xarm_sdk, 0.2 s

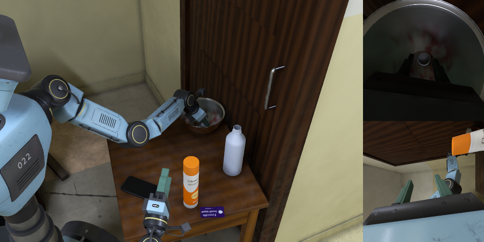R 421 191 958, -16 94 31, -5 30 -95, 56. L 352 746 689, 28 43 -86, 84 -54 1, 48. Camera 727 -443 1818, -28 69 -67, 93 37 -1
right.set_servo_cartesian([420.7, 191.0, 958.2, -72.2, -0.1, 9.7])
right.set_gripper_position(432)
left.set_servo_cartesian([351.8, 745.8, 688.9, 179.6, -30.6, 57.5])
left.set_gripper_position(372)

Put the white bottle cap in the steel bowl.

right.set_servo_cartesian([420.5, 190.8, 958.2, -72.2, -0.1, 9.7])
left.set_servo_cartesian([348.0, 738.9, 714.9, 179.6, -30.6, 57.5])
